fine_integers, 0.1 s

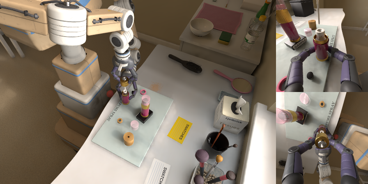R 354 -55 182, 0 0 -100, -97 -24 0, 31, tips 0 -24 145, 0 23 146. L 350 -49 46, 31 -89 -34, -94 -33 0, 30, tips 0 22 145, 0 -24 146. Base. Camera 671 -538 839, -28 54 -79, 88 47 1
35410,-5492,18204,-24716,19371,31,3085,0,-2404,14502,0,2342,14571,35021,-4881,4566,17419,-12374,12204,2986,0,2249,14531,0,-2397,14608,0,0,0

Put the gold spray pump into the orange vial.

35407,-5472,18035,-24721,19361,30,1620,0,246,13356,0,-1450,12688,35031,-4880,4592,17419,-12375,12205,1523,0,-345,13342,0,1544,12566,27,-1,0
